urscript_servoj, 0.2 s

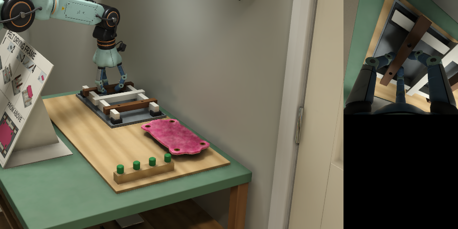R joints -17 71 33 2 67 107, 692 232 49, 8 8 -99, -1 -100 -8, 33, tips 0 -21 150, 23 12 146, -23 12 146. Torso joints 319. Base. Camera -69 -1434 732, 48 79 -39, 86 -51 3
servoj([-0.3037, 1.2389, 0.5741, 0.0308, 1.1621, 1.8747])
rq_move(196)
set_thumb([0.000, -0.021, 0.150])
set_index([0.023, 0.012, 0.146])
set_middle([-0.023, 0.012, 0.146])
set_torso([0.319])
set_base([0.000, 0.000, 0.0000])

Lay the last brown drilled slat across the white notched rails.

servoj([-0.3035, 1.2417, 0.5718, 0.0310, 1.1617, 1.8746])
set_thumb([0.000, -0.022, 0.149])
set_index([0.023, 0.013, 0.146])
set_middle([-0.024, 0.013, 0.146])
set_base([0.000, 0.000, 0.0001])
